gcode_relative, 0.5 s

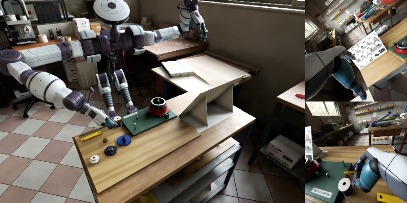R 700 -241 79, -2 65 -76, 100 6 3, 0, tips 24 44 133, 28 67 135, 9 56 78. L 477 483 424, 0 0 -100, -100 0 0, 119, tips 21 14 152, 30 -130 154, 6 -130 154. Base. Camera 1467 -424 746, -72 41 -56, 49 87 0

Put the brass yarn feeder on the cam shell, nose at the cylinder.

T1 G91 G1 X-21.1 Y66.8 Z24.3 A-16.8 B-2.1 C-0.4 S0.0
